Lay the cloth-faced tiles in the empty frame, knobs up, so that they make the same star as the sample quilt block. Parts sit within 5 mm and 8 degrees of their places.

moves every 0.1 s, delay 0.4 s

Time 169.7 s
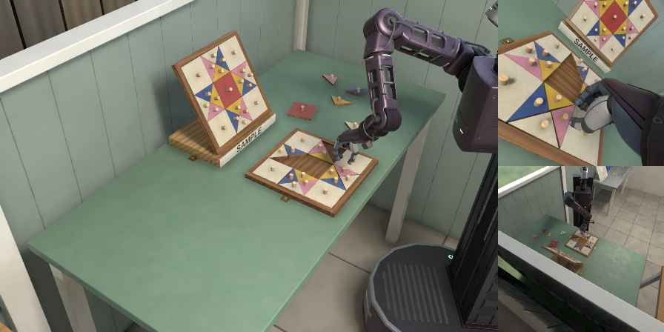C539 R573737557500600500419500558022t513522605i520557605m505557605r492533554l482532548e594648593

R505500529500480500500e515502549
R506500530500480500500e519511557
R506500531500480500500e524517562
R507500530500480500500e530520562
R508500529500480500500e536522559
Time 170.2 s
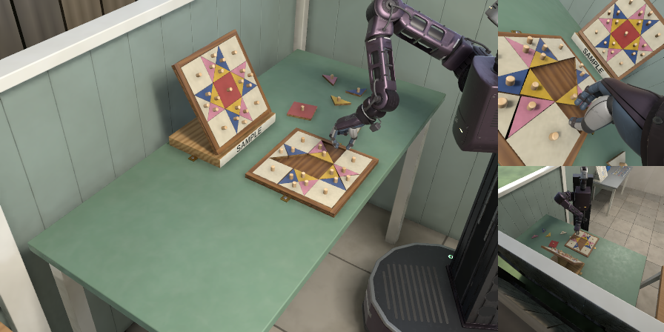C539 R573737573500600500403500525022t513522605i520557605m505557605r492534555l482532550e599647616

R510500528501480500500e542522555
R511499529501479500500e547522549
R512499528500480500500e550520542
R512500528500480500500e551519536
R514500528500479499500e551520529
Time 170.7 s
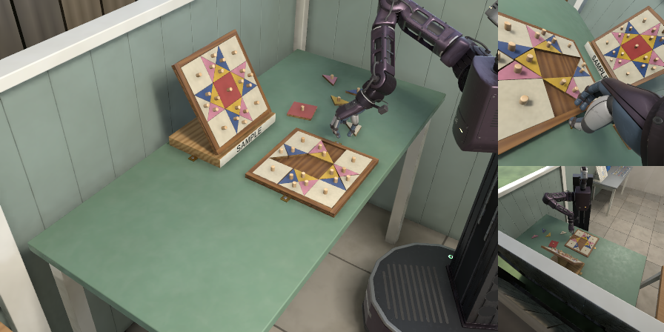C539 R577737589500600500401500489022t513522605i520557605m505557605r492534555l482532550e615657647

R514500527501479499500e549520524
R515500526500479500500e547521518
R515500525500480500500e543524513
R515503522500479500500e538525510
R514506518500480500500e527521505
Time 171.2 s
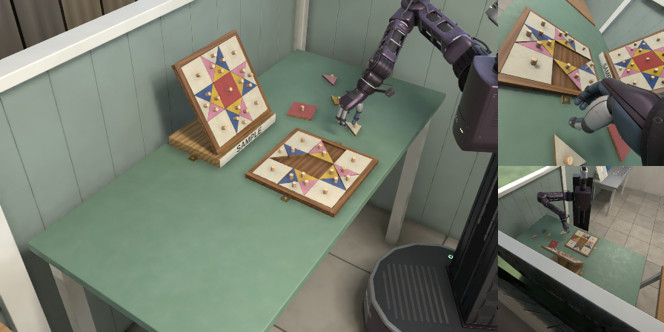C539 R583737604501600500411501454022t513522605i520557605m505557605r492534555l482532550e641667664

R510510513501483500500e516513503
R506511508501488500500e506507502
R503510503501493500500e501503501
R501506500e500502501
R500503499500499500500e500501501
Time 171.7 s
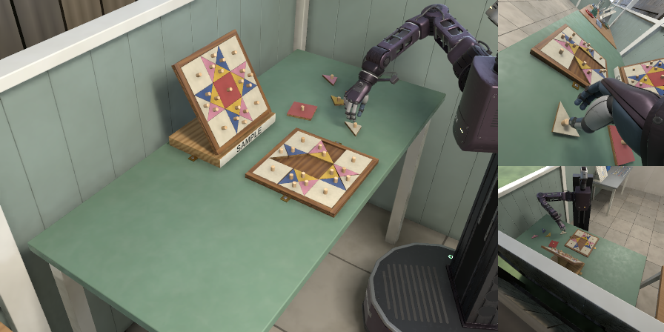C539 R590739615500600499432499427022t513522605i520557605m505557605r492534555l482532550e657678669

R500501499e500501500
Re499500500
hold
hold
hold
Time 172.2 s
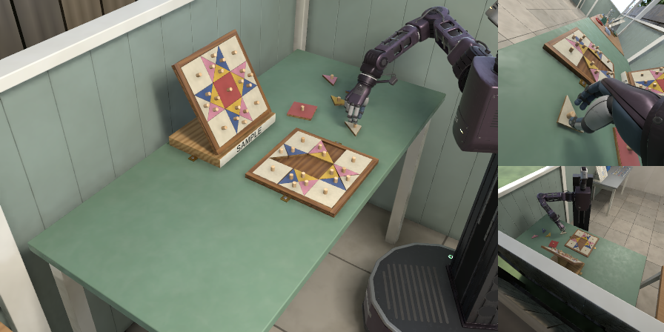C539 R591742616500600500437500423022t513522605i520557605m505557605r492534555l482532550e657679669

hold
hold
R499500498
hold
R500500499
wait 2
R500504499t500505500i500496500m500494500
R500509499
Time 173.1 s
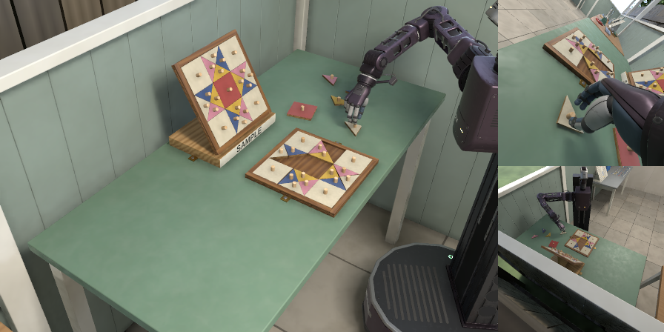C539 R591742616500600500437500423022t513522605i520557605m505557605r492534555l482532550e657678669

R500511499t500505500m500494500
R500509499t500505500i500496500m500494500e498503501
R500506499t500504500i500496501m500494500e499504500
R500503499t499505500i500496501m500494500e501504500
Rt499500500i500495500m500499499
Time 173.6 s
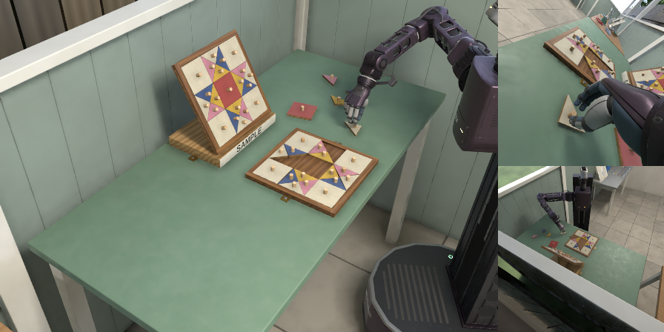C539 R591745616500600500437500423014t513526605i520553605m505552606r492534555l482532550e656678669

Ri500493500
R500496499t500504499m500497499
R500490499t501509497i499497498m499494498r500500499l500500499
R499481498500502500500t501509498i499499499r500500498l501501498
R498475497500506500500i499500499
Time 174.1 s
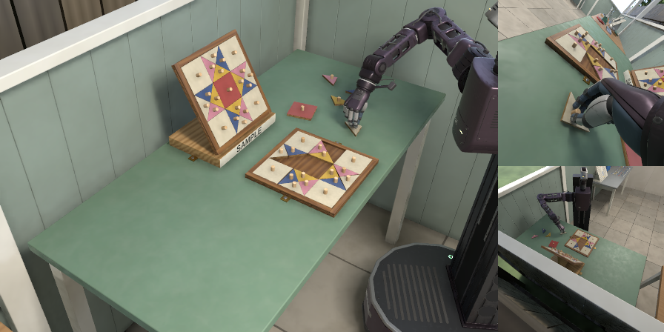C539 R591747616500600500437500423007t513528605i520548606m506548606r492534555l482532550e656680669

R497475494500512500500i499499499m500496499r500500498l500500498
R495480492500517500500t500506498i499497498r500500498l500500498
R493488490500519500500
R493495489500520500500t499507498m500495498r500501498l500501499
R493499489500520500500
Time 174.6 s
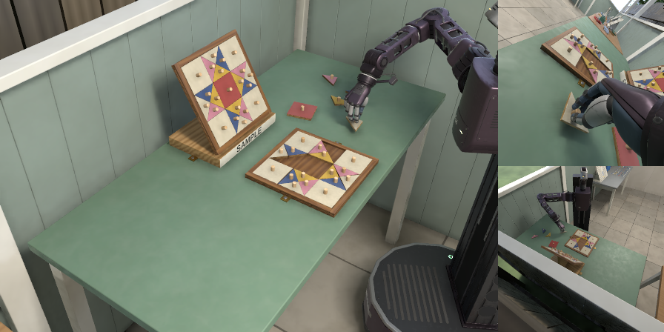C539 R590739615500600500432500427004t513530605i520547606m505547606r492534553l483533548e658679669

R493500489500521500500l500501499
R492500489500521500500e479500497
R493500489500520500500m500495497r500500499e478502496
R493500489500520500500
R493500489500520500500
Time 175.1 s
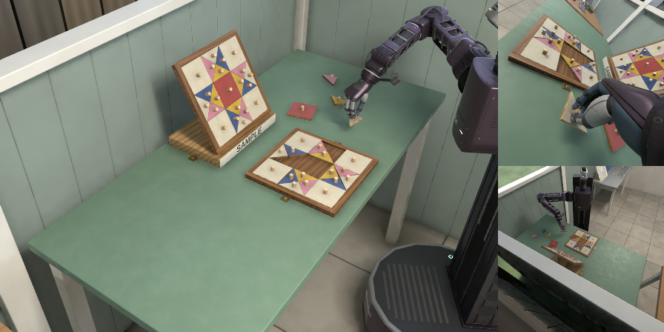C539 R587734610500600500411500454004t513529605i520547605m505547607r492535551l482534546e652677668

R493500489500521500500
R493500489500521500500e468494488
R493500489500520500500e467494485
R493499489500520500500e467492483
R493500489500520500500t499507498i500498500m500496499e466487480
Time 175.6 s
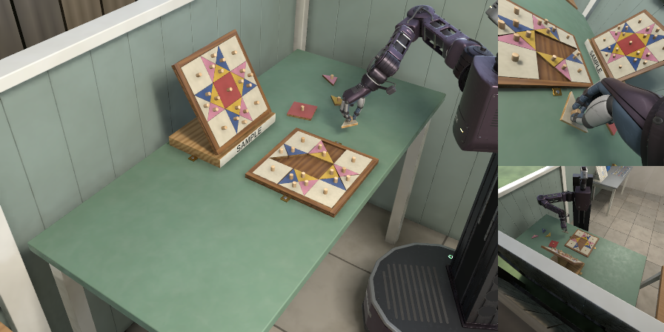C539 R583735605500600500401500489004t513529605i520547605m506547606r492535550l482534545e639676665

R493500489500520500500e464476474
R493499488501520500500e463467468
R493499489501520500500i499498499m499495497r500500501e465463462
R493499490501521500500t500507498e470466462
R493499490500521500500t500508498i499498499e475472462
